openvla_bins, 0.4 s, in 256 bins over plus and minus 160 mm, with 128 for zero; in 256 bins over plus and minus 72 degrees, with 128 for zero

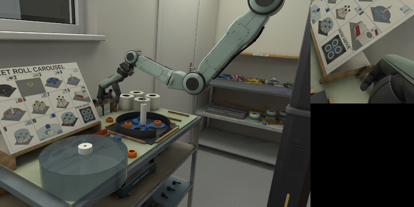R -237 2 1214, -4 96 27, -99 -1 -10, 26, tips 20 25 148, 20 88 150, 8 52 89, -14 49 79. Base. Camera 1342, 5 -96 -27

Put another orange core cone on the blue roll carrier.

123 159 174 128 122 126 59 128 128 128 128 128 128 128 128 128 128 128 128 128 128 128
